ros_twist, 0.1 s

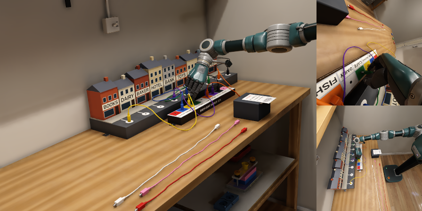R 718 -96 66, 36 16 -92, -44 90 -1, 12, tips 15 27 125, 15 66 125, 6 43 74, -10 40 66, -22 39 60. Base. Camera -160 1148 550, 62 -71 -32, -77 -64 -8

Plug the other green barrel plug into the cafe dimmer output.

twist: {linear: {x: -0.002, y: -0.006, z: 0.001}, angular: {x: 0.00, y: 0.00, z: 0.00}}
gripper: {position: 0.013}
thumb: {thumb_x: 0.000, thumb_y: 0.000, thumb_z: 0.000}
index: {index_x: 0.000, index_y: 0.000, index_z: 0.000}
middle: {middle_x: 0.000, middle_y: 0.000, middle_z: 0.000}
ring: {ring_x: 0.000, ring_y: 0.000, ring_z: 0.000}
little: {little_x: 0.000, little_y: 0.000, little_z: 0.000}
cmd_vel: {linear: {x: 0.000, y: 0.000}, angular: {z: 0.00}}
